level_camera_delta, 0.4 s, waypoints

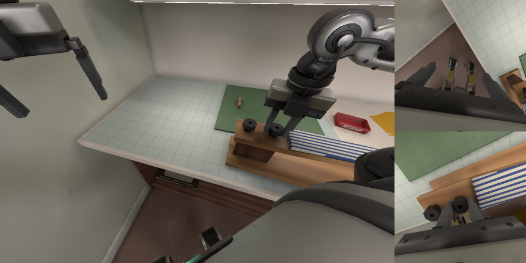R 213 252 249, -1 100 0, 90 1 -44, 34. L -235 128 199, 0 100 0, 90 0 43, 110. Base. Camera 397, 0 72 69, 100 0 0

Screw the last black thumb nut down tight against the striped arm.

R501500500499574500490 L500500500 B500500500
